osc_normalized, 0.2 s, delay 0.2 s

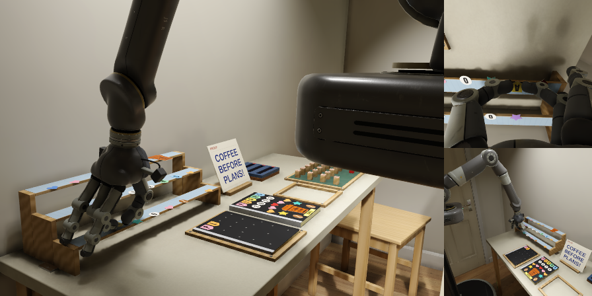R 627 62 68, 13 3 -99, -17 99 0, 14, tips 0 -21 158, 30 103 173, 0 17 160, -30 103 172. Base. Camera -62 492 399, 67 -71 -21, -73 -69 2

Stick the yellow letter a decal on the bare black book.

[-0.002, -0.004, 0.003, 0.000, 0.000, 0.000, 1.00, 0.000, 0.000, 0.000, 0.000, 0.000, 0.000, 0.000, 0.000, 0.000, 0.000, 0.000, 0.000, 0.000, 0.000, 0.000]
